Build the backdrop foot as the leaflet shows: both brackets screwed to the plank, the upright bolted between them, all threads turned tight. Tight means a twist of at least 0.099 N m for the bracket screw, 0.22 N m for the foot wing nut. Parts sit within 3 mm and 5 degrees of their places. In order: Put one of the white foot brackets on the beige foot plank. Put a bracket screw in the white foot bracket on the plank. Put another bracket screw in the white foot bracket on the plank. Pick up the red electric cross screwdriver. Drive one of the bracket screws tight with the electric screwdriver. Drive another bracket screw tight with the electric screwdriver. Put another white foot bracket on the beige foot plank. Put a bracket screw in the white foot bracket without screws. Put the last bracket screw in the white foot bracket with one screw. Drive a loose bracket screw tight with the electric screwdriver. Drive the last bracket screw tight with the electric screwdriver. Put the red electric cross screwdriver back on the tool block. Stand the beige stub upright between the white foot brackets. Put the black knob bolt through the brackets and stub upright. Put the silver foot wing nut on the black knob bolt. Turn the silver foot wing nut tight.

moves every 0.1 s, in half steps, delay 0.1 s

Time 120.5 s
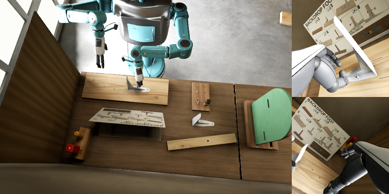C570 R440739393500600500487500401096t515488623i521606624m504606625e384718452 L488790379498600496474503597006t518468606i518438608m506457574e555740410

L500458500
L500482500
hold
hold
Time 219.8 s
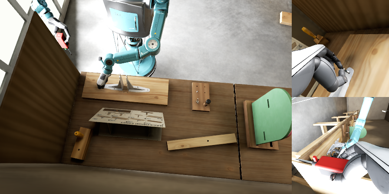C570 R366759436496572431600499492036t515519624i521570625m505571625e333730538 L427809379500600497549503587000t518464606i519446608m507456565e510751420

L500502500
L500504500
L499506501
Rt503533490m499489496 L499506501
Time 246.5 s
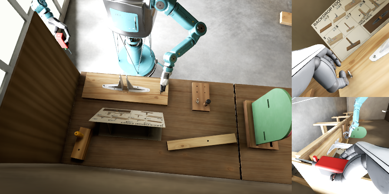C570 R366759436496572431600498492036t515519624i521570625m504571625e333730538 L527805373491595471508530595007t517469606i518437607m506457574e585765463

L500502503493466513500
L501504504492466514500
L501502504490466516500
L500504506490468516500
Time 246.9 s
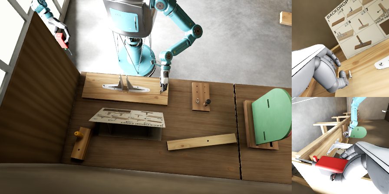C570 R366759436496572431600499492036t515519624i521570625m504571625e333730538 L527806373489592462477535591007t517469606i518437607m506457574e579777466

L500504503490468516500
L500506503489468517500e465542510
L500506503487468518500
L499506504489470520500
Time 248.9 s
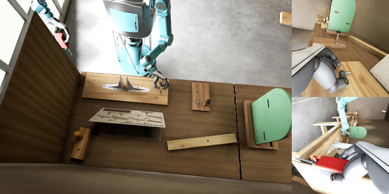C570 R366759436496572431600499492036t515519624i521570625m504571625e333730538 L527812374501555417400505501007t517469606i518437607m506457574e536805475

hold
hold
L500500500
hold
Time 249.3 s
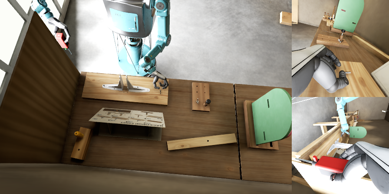C570 R366759436496572431600499492036t515519624i521570625m504571625e333730538 L526813374504553415400500495007t517469606i518437607m506457574e533806475

L499508496
L500514492501502501500
L500516492
L500512494500502500500
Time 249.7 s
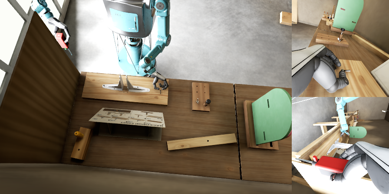C570 R366759436496572431600499492036t515519624i521570625m504571625e333730538 L526814373503553415400500496007t517469606i518437607m506457574e533805474

L499510499
hold
hold
L500504500
L500500500501500499500
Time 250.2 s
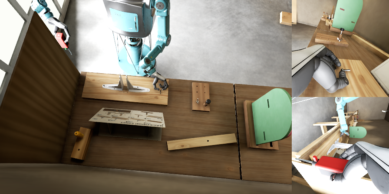C570 R366759436496572431600498492036t515519624i521570625m504571625e333730538 L526815373504553415400501496007t517469606i518437607m506457574e533805474

L500500497510502496500
L501500496516504493500
L501502499511502494500
L501504499
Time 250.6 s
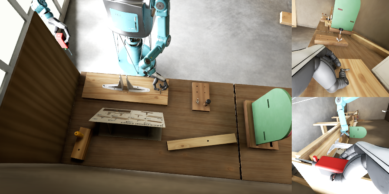C570 R366759436496572431600498492036t515519624i521570625m504571625e333730538 L526815372504559419400504498007t517469606i518437607m506457574e533805473

hold
hold
Lt500497500i500502500
Lt500495500i501504500
Li501504500
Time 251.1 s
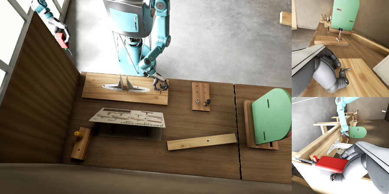C570 R366759436496572431600499492036t515519624i521570625m504571625e333730538 L526816372505560420400505498006t518468606i518438607m506457574e532805472

Li501505500
Li500504500
Li500504501
Lt499498500i500505500
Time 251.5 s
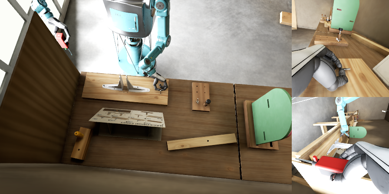C570 R366759436496572431600498492036t515519624i521570625m504571625e333730538 L526816372505560420400505498000t518464607i519443608m506457574e532805472

Li500499500
Lt500500499i500501499
Lt500498498i501503498m500500498
Lt500497498i501505498m500500497
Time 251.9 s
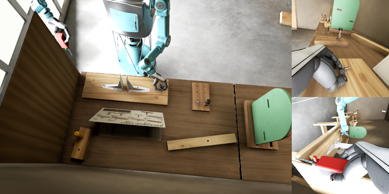C570 R366759436496572431600499492036t515519624i521570625m504571625e333730538 L526816372505560420400505498000t518464606i519444608m506456574e532805472

Lt500496498i501505498m500500497
Lm500500497
Lm500500497
Lm500500497
Lm500500497
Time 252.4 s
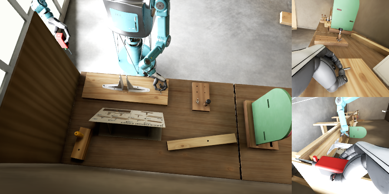C570 R366759436496572431600499492036t515519624i521570625m504571625e333730538 L526816372505560420400505498000t518464606i519445608m506456569e532805472

L500498500
L500496500m500500497
L500492500t500497498i500504498m500500497
L500490500i500503499
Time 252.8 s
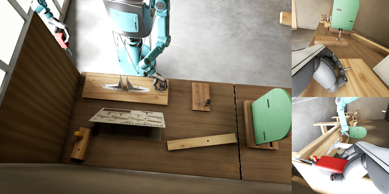C570 R366759436496572431600499492036t515519624i521570625m504571625e333730538 L526815372505560420400505498000t518464606i519445608m506456566e532805472

L500488500m500499499
L500488500
Lm500500501
hold
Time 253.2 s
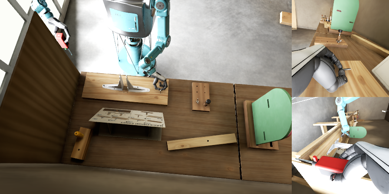C570 R366759436496572431600499492036t515519624i521570625m504571625e333730538 L526813372505560420400505498000t518464606i519445608m506455565e532805472

hold
L499488501501502499500e507496493
L496476504504504496500
L489480506507510490500
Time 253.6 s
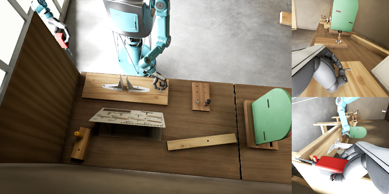C570 R366759436496572431600499492036t515519624i521570625m504571625e333730538 L526811372505560420400506499000t518464606i519445608m506456566e533805471

L483490509511516486500
L480494511513516484500
L480496511511516483500
L479496510511518483500
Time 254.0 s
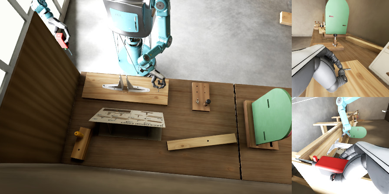C570 R366759436496572431600499492036t515519624i521570625m504571625e333730538 L522809375503566425402516510000t518464606i519445608m506456566e534804471

L479496510514518483500
L480496511513516484500
L480496511513516484500
L479496510513518484500t501498499i501503497
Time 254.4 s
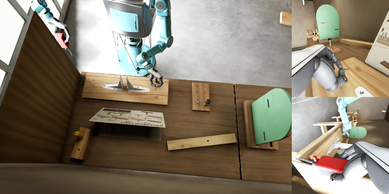C570 R366759436496572431600498492036t515519624i521570625m504571625e333730538 L518808377503573431407527524000t518464606i519445608m506456566e536804470

L479496510511518483500
L479496510511518483500e513494490
L480494509513516484500
L482494510513516484500
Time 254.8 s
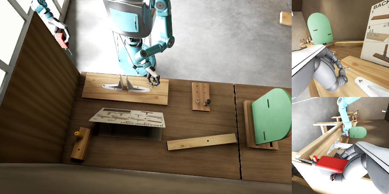C570 R366759436496572431600499492036t515519624i521570625m504571625e333730538 L513807380504579439416536541000t518465606i519445607m506456566e539803469

L479496510513518484500
Rt504533490 L479496510513518484500
L479496510514516483500
L479496510513516482500
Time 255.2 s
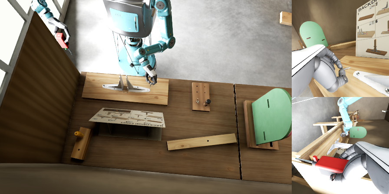C570 R366759436496572431600499492036t516519625i521570625m504571625e333730538 L509807382506583445425540553000t518465606i519445607m506456566e539802468

L479496510511518483500
L480496511513518484500
L477496511513516484500
L477496511513516484500
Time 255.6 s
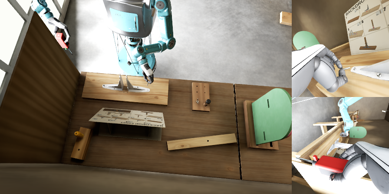C570 R366759436496572431600499492036t516519625i521570625m504570625e333730538 L504806385511587453440544567000t518465606i519445607m506456566e539801465

L479496510513518484500
L479496510513518484500
L479496510513516484500e499492482
Rt501534490 L479496510513516484500
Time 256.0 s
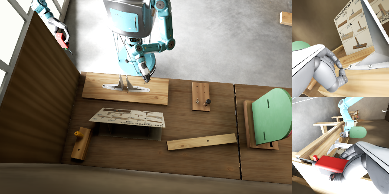C570 R366759436496572431600499492036t516519625i521570625m504570625e333730538 L499805387516590459455544578000t518465606i519445607m506456566e539800462

L479498510513518484500
L477496511511518483500
L477496511511516483500t500497499i500502500e484500493
L479498510513516484500e475506503
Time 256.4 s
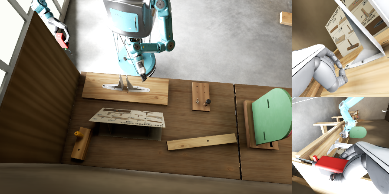C570 R366759436496572431600499492036t516519625i521569625m504570625e333730538 L495805390522591464469542585000t518465606i519445607m506456566e538799459

L479498510513518484500e470510507
L477496511514518483500e469510509
L477496511513516484500e466508509
L479496510511516483500e469506509
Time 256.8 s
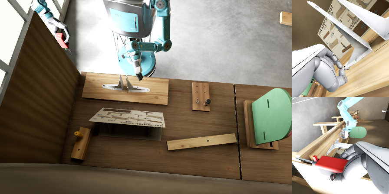C570 R366759436496572431600499492036t516519625i521569625m504570625e333730538 L490804392530591470487535593000t518464606i519445608m506456566e530801461

L479498510511518483500e477502500
L477498511511518483500
L477498511513516484500
L477496511513516484500
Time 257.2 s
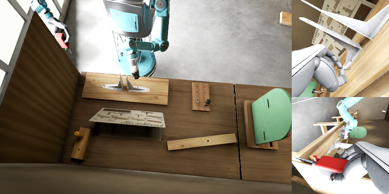C570 R366759436496572431600499492036t516519625i521569625m504570625e333730538 L486803395537589473501529596000t518464606i519445608m506456566e527801461

L477498511513516484500
L477498511513516484500
L477498511514518483500
L477496511514518483500
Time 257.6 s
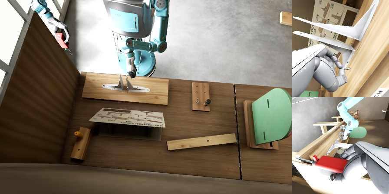C570 R366759436496572431600499492036t516519625i521569625m504570625e333730538 L482803397544586476516518597000t518464606i519445608m506456566e523800457

L480496511513516484500
L480498511511516486500
L482498510510514487500
L489498506506508491500
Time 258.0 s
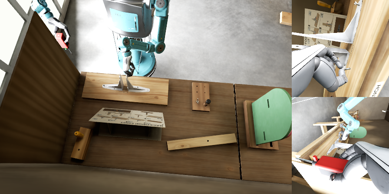C570 R366759436496572431600499492036t516519625i521569625m504570625e333730538 L478802400552583478530507595000t518464606i519445608m506456566e520798454

hold
hold
hold
B500496500
B501484501
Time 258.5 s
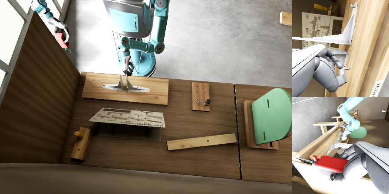C570 R366759436496572431600499492036t516519625i521569625m504570625e332730538 L477802400553582478532504595000t518464606i519445608m506456566e518797454

Lt500497499i500503498 B502468501
B502455501
B502450502
B502454502
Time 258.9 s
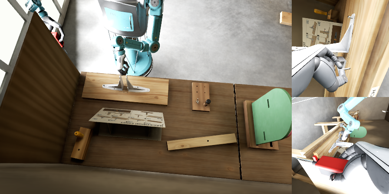C570 R354759438496572431600499493036t516519625i521569625m504570625e321730540 L465802403553582478532504595000t518464607i519445608m506456566e507797456

B502464502
Rt501534490 B501479501
hold
hold
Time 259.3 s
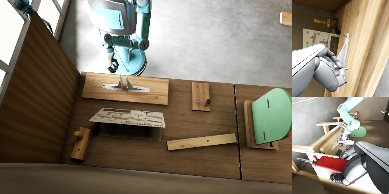C570 R338759441497572431600498493036t515519625i521569625m504570625e305730543 L449802406554582479531504595000t518464607i519445608m506456566e491797460

hold
hold
hold
hold
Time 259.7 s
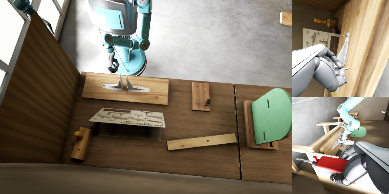C570 R339759441496572431600499493036t515519625i521569625m504570625e305730543 L450802406553582479531504595000t518464607i519445608m506456566e492797460

hold
L497498480503490500500
L493496462503480500500
L491496455503474500500
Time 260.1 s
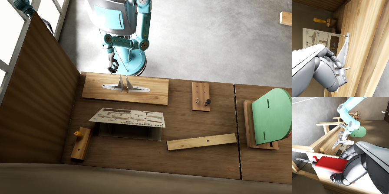C570 R339759441496572431600499493036t515519625i521569625m504570625e305730543 L449802403554582482526503596000t518464607i519445608m506456566e488796458

L494496455504474499500
L494496452504474499500
L494496452503476500500t501496498i501504498
L493496453503476500500t501495497i501505498m500499499e467460465
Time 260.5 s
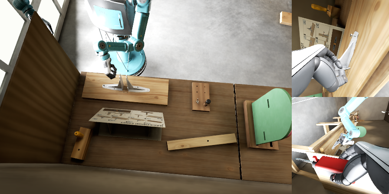C570 R339759441496572431600499493036t515519625i521569625m504570625e305730543 L448801395557582495509500600000t518464607i519445608m506456566e480791453

L493496453504476501500t501494497m500499498e473452459
L494496452504476501500i501506497e473448459
L494496452503476500500t500493496m500500498e472444461
L493496453503474500500e469438463
